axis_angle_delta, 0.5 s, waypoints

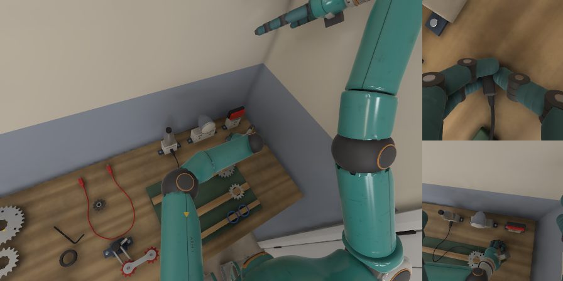R 647 -156 528, 60 29 -75, 36 -93 -8, 126, tips 0 -75 146, 12 74 147, -12 74 147. L 602 -159 18, 48 -17 -86, -71 -65 -27, 2, tips 0 9 143, 12 -2 141, -12 -17 147. Camera 258 215 771, 43 -31 -85, -35 -92 16

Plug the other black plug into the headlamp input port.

right position: 0.0 0.0 0.0
left position: 0.0 0.0 0.0; rotation: -0.29 0.45 -0.84 0.1; gripper: 2.9; thumb: 0.0 1.8 0.3; index: 0.0 -1.6 0.5; middle: 0.0 -0.3 0.0
